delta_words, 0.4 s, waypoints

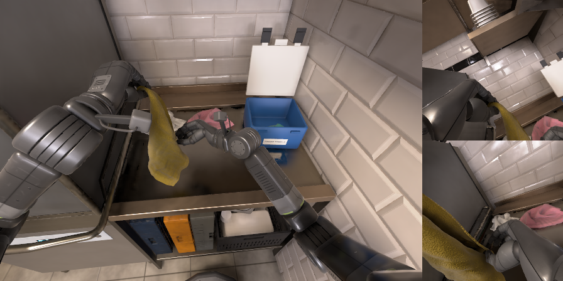R -103 426 422, -90 42 -10, -11 0 99, 16, tips 16 34 122, 21 64 124, 4 66 124, -12 67 121, -28 68 109. L -156 225 382, 17 66 73, 7 73 -68, 0, tips 15 -41 125, 22 -52 126, 3 -50 126, -12 -47 122, -28 -49 109. Base. Head -6 46. Camera 1476, 0 72 70, 100 0 0

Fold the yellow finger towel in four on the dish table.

R left 10 down 3 tipaway 0 open 11t499492503i500504502m500502501r500503500l500502500 L right 0t505460479i496524488m502511494r500499500l500500500 E500500
